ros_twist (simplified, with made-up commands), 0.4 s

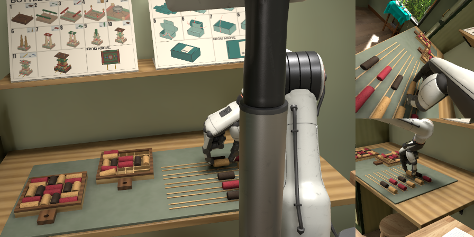R 612 -58 55, 12 -2 -99, 14 99 0, 26, tips 21 34 176, 21 101 178, 9 62 99, -14 57 88, -30 56 79. Base. Camera -401 340 629, 90 -23 -36, -27 -96 -6

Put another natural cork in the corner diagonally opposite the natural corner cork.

twist: {linear: {x: 0.102, y: 0.123, z: 0.081}, angular: {x: -0.02, y: -0.13, z: -0.02}}
gripper: {position: 0.012}
thumb: {thumb_x: -0.003, thumb_y: -0.023, thumb_z: 0.010}
index: {index_x: -0.005, index_y: 0.022, index_z: 0.011}
middle: {middle_x: 0.000, middle_y: 0.000, middle_z: -0.011}
ring: {ring_x: 0.001, ring_y: 0.003, ring_z: -0.012}
little: {little_x: -0.002, little_y: 0.002, little_z: -0.006}
cmd_vel: {linear: {x: 0.000, y: 0.000}, angular: {z: 0.000}}
